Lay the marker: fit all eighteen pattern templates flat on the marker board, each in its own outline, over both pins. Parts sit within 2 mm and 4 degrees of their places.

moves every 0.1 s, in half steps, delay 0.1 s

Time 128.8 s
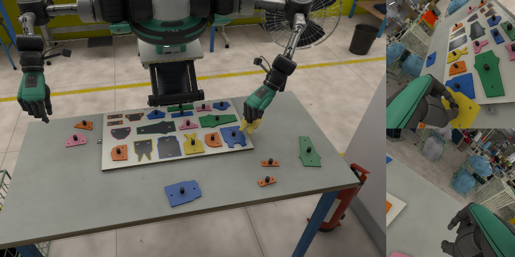C543 R385652431500600500510500401012t515527625i515566625m507544574r490540566l479539560e349610533 L544680459501600500576499565001t515464625i516440625m507455563r490458556l478459551e602612546

L373500469498474500500e475488419
L373498469498474502500e468492414
L375498469500474502500e456496406
L375500469500474500500e447500403
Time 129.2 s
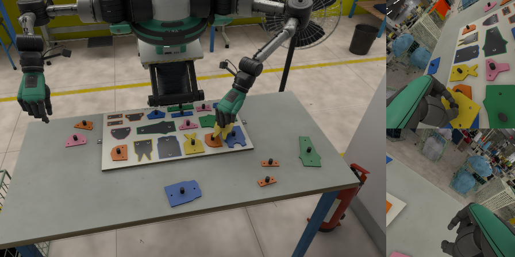C543 R385652431500600500510500401012t515527625i515566625m507544574r490540566l479539560e349610533 L518680452500600500564499577001t515464625i516440625m507455563r490458556l478459551e595610528

L375500467498474500500e435506402
L375498467498474500500e424512405
L375498467498472500500e414516409
L375500469500472500500e401518414
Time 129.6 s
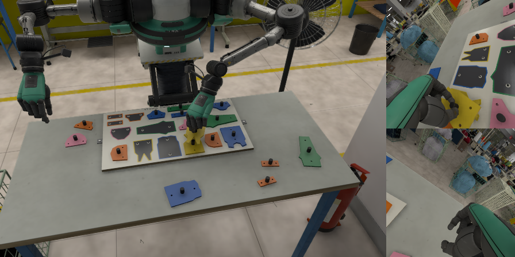C543 R385652431500600500510500401012t515527625i515566625m507544574r490540566l479539560e349610533 L493680446501600500548500587001t515464625i516440625m507455563r490458556l478459551e580612508

L375498469500474502500e392516423
L375500469498474502500e385518432
L375498467498472500500e374516441
L381502470500474500500e372516455
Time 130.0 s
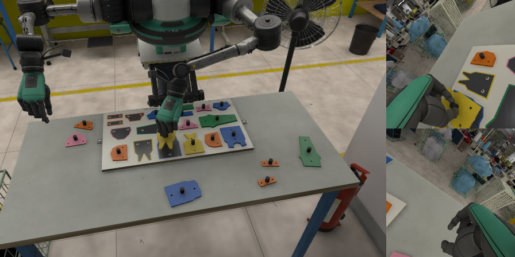C543 R385652431500600500510500401012t515527625i515566625m507544574r490540566l479539560e349610533 L467680439500600500532500595001t515464625i516440625m507455563r490458556l478459551e557615494

L408510477500480500500e397516472
L443524485498488500500
L477534493498494500500
L494530495
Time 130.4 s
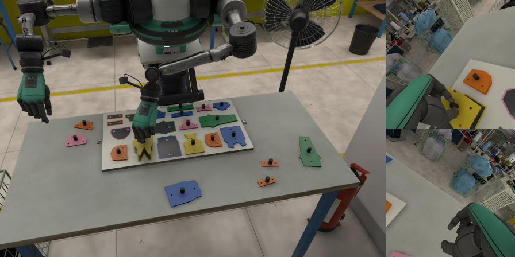C543 R385652431500600500510500401012t515527625i515566625m507544574r490540566l479539560e349610533 L456685437501600500525500597001t515464625i516440625m507455563r490458556l478459551e541619490

L502520498
hold
hold
hold
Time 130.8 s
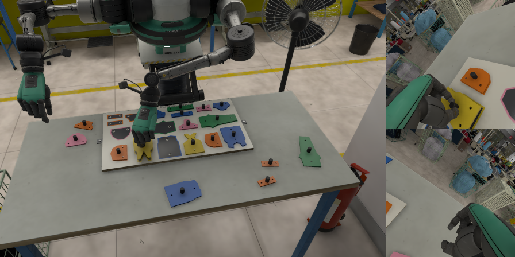C543 R385652431500600500510500401012t515527625i515566625m507544574r490540566l479539560e349610533 L456687437500600500525500597001t515464625i516440625m507455563r490458556l478459551e540620490

hold
L500498500500498500500
hold
L498500502500496500500
L498504502
L500508502
